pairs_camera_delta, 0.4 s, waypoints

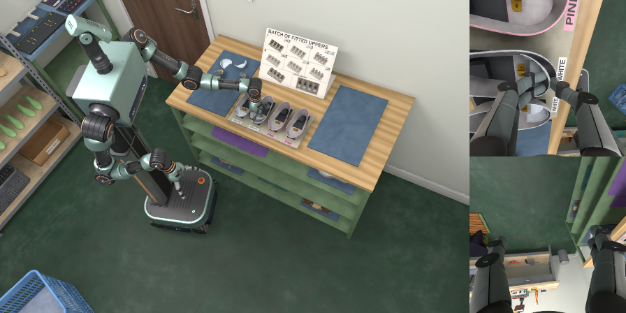R -210 124 1733, 48 49 72, 42 -86 30, 126, tips 0 -75 146, 12 74 147, -12 74 147. L 116 -217 2018, 7 55 83, -49 74 -45, 2, tips 0 9 145, 12 -9 147, -12 -11 146. Base. Camera 1726, -14 -49 -86

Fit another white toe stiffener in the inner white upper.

R: position x=+0 y=-1 z=+0 rotation rx=+0.5 ry=+0.6 rz=+0.0 | L: position x=+2 y=+5 z=+9 rotation rx=+0.0 ry=+0.1 rz=+0.0 grip=-1 thumb thumb_x=+0 thumb_y=+1 thumb_z=+0 index index_x=+0 index_y=-1 index_z=+0 middle middle_x=+0 middle_y=-1 middle_z=+0 | base forward=+0 left=+1 turn_left=+0.0
